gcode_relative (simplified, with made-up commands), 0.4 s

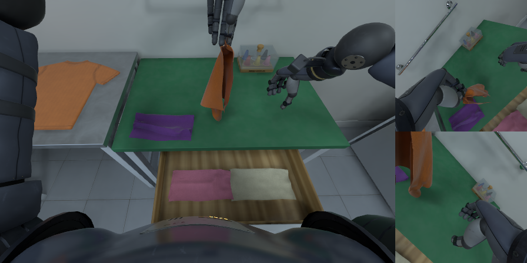R 468 -260 919, -9 -2 -100, 97 23 -9, 53, tips 15 13 125, 21 81 125, 4 80 126, -13 81 122, -28 83 109. L 486 -68 1087, -21 4 -98, -96 20 21, 0, tips 19 -50 119, 22 -56 127, 5 -39 121, -12 -47 122, -28 -83 110. Base. Head 0 57. Camera 120 0 1264, 54 0 -84, 0 -100 0

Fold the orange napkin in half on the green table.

G4 P0
